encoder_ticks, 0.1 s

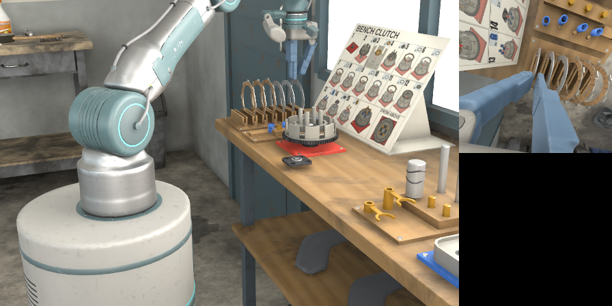R joints -25 49 48 1 82 -54, 680 301 124, 0 1 -100, -98 20 0, 6. Torso joints 84. Base. Camera -291 -1059 437, 46 83 -31, 87 -49 -3
1768,2611,2597,2055,2979,1431,6,84,0,0,2048

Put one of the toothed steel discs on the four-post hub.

1769,2615,2621,2061,2951,1426,8,84,0,0,2048
